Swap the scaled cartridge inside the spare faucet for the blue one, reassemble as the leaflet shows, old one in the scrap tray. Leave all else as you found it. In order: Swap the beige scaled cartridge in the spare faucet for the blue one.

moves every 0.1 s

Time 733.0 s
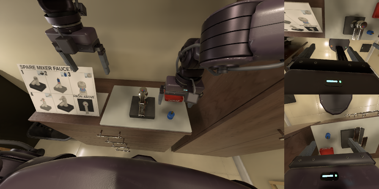C551 R535587309500600500401500513110e586489255 L456557324500600500599500487110e409491264

R500499499 L500499499
B497504500
B490514500
B481526500
R495498496 B473536500
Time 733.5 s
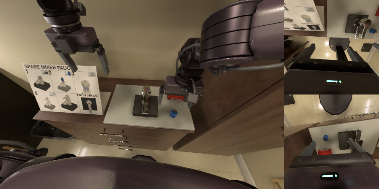C552 R534587308499600500401499513110e586489255 L455556323499600499599501487110e409491263

B469541500
L496500497 B469541500
B473536500
B481526500
B491512500
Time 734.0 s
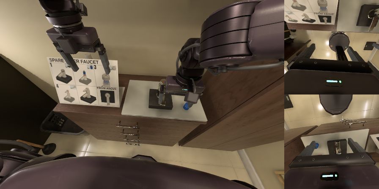C551 R536587310501600500401501513110e589489257 L457557325501600500599499487110e413491266

hold
hold
hold
hold
hold
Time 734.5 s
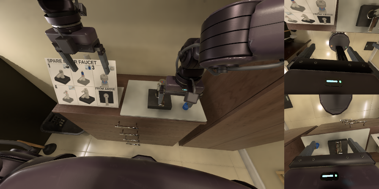C551 R534587309500600500401500513110e586489255 L455556324500600500599500488110e409491263

hold
hold
hold
hold
R500500504500510500460e504506511
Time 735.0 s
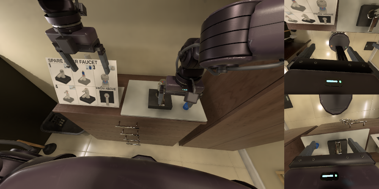C551 R535587309500600500401500515110e586489255 L456557324500600500599500487110e409491264

R499500509500521500460e510514523
R499500516500534500460e507516528
R499501521500545500500
R498502523500550500460
R498502523501551500472
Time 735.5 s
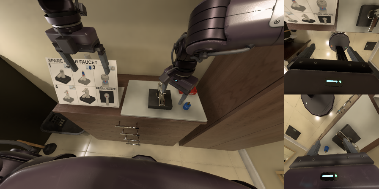C551 R534588320500600499439500579071e588496268 L456557324500600500599500487110e409491263

R498501523501551499500
R499501522500551500500
R499502523501552500500
R499502523501552500500e490510518
R498502524500551500500e487509517
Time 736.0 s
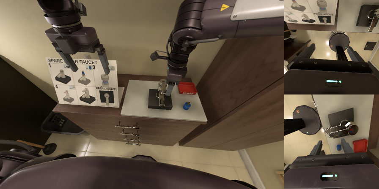C551 R533589332500600500523500597064e585502278 L456557324500600500599500487110e409491263

R498502525500551500500e485509517
R498502526501551500500
R498502526501551500500
R499503525500551500500e483511517
R500503524500549500500e481508514
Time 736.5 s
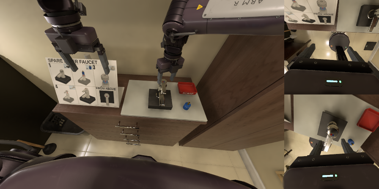C551 R532590347500600499594500535064e577507287 L456556324500600500599500487110e409491263

R499501518501538500500e485508512
R499501511501526499500
R500500505500514500500
hold
hold
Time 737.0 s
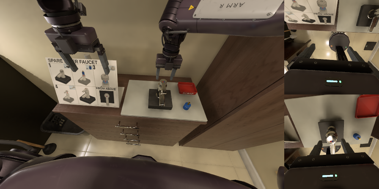C551 R531591353500600499600500492064e573510291 L456556324500600500599500487110e409491263

hold
hold
hold
R501499497
hold
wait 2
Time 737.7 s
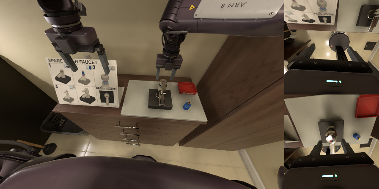C551 R531591353500600499600500493064e574510291 L456556324500600500599500487110e409491263

R501503499
R500507499
R500513498
R501517498
R501515499
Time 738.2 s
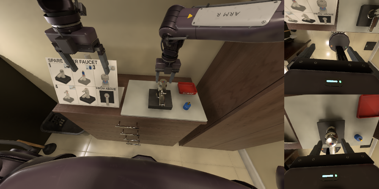C551 R531597353500600499600500492064e575513292 L456556324500600500599500487110e409491263

R501510498
R501504498
hold
hold
R500499499501500500460
R500499499501500500460
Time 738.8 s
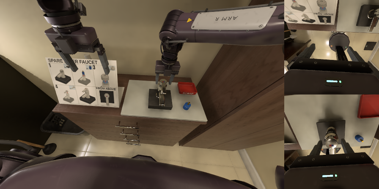C551 R531599353500600500600500493064e575514293 L456556324500600500599500487110e409491263

R501499499500500500460
hold
R501500498
R500500498500500500460
R501500498500500500460
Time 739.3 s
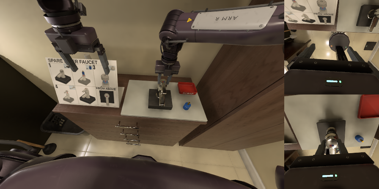C551 R531599353500600500600500493040e576514293 L456556324500600500599500487110e409491263

hold
R501496498
R501490498
R499481498
R495476497e487488495
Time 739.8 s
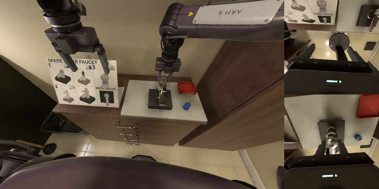C551 R530594353500600500600500493040e575512292 L456556324500600500599500487110e409491263

R487479496e480486495
R476486496e476490498
R464493495
R456498494
R453505493
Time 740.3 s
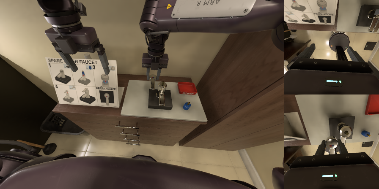C551 R513589351500600500600500493040e562508291 L456556324500600500599500487110e409491263

R454514492
R461526493
R473537495
R484545497
R493549498
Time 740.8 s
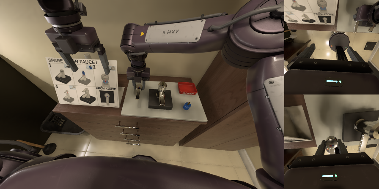C551 R497606349500600500600500493040e551518298 L456556324500600500599500487110e410491263

R498550498
R500550498
R501546498
R501538498
R501528498
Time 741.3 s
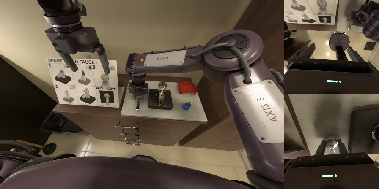C551 R496633348500600500600500493040e550533303 L456556324500600500599500487110e409491263

R501517499
R501508499
hold
hold
R501500499500500500528
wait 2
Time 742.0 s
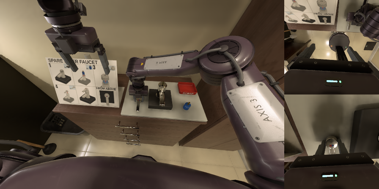C551 R496637348500600500600500493040e550536304 L456556324500600500599500487110e409491263

hold
hold
hold
hold
R501499498
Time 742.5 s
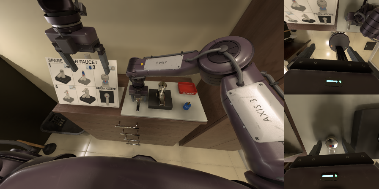C551 R496637348500600500600500493068e550536304 L456556324500600500599500487110e409491263

R501496498500502500500
R501489499500506500500
R501478499500513500500
R501465499500521500500
R501455499500527500500
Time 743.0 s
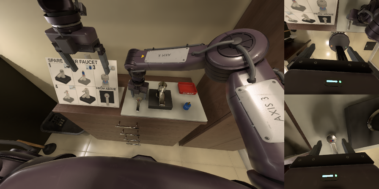C551 R496625348500600500595500468068e551532303 L456556324500600500599500487110e409491263

R501450499500531500500
R505449499500534500500e500472489
R511450499500538500500e500464484
R518456500500542500500e503467484
R523466501499545500500e507477487
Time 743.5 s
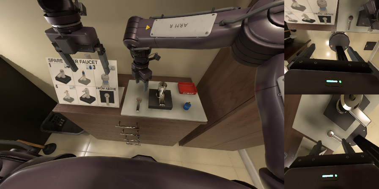C551 R500601349500600501558501418068e555516297 L456556324500600500599500487110e410491263

R527476502499547500500e511486492
R529483503500548500500e515490494
R532488503500548500500e517492494
R535493503500548500500e519496496
R537496503500548500500e521499497
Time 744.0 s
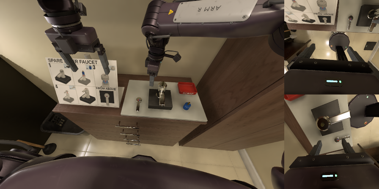C551 R518593351500600500462500407068e565510292 L456556324500600500599500487110e409491263

R538499503500547500500e521500497
R534501503500540500500e519503499
R525501502500529500500e513504500
R514501500500516500500e505502500
R506500499500506500500e499500500
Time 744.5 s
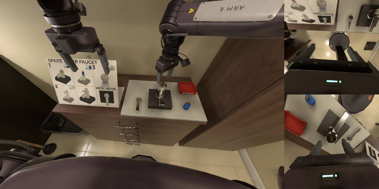C551 R531593353500600500420500441068e574511291 L456556324500600500599500487110e409491263

hold
R500499498500500500500
hold
R500503499
R500509500
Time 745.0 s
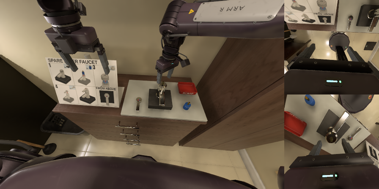C551 R531594353500600500419500442068e574510291 L456556324500600500599500487110e409491263

R500517500
R500526499
R501528499
R501521499
R501512499
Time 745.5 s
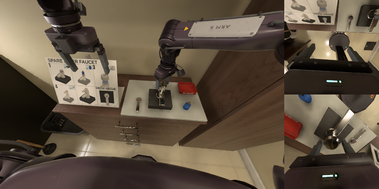C551 R531606353500600500419500442068e575517294 L456556324500600500599500487110e409491263

hold
R500500498
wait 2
R501499499500500500460
R501499499500500500460
R501499499500500500460
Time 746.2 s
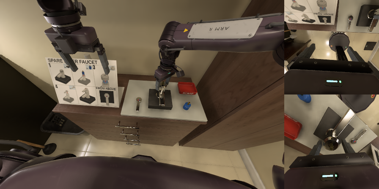C551 R531607353500600500419500442068e576517295 L456556324500600500599500487110e409491263

hold
R501500498500500500460
R500500498500500500490
R500500498500488500490
R500500498500466500490e493492497
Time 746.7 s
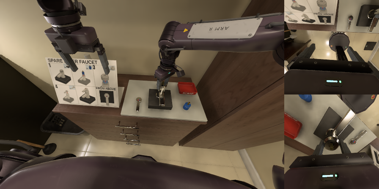C551 R531607353500600500423500436051e575517295 L456556324500600500599500487110e409491263

R500500498500451500500
R501499498500447500500
R501499498500446500500e495496498
R501499498500446500500e498500501
R501499498500447500500e498501501
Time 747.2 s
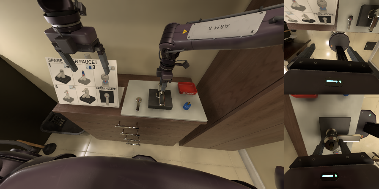C551 R531607353500600500510500401051e573513293 L456556324500600500599500487110e409491263

R501499499500447500500e497500501
R501499499500447500500e498501501
R501499499500446500500e499502502
R501499499500446500500e499502502
R501499499500446500500e497500501
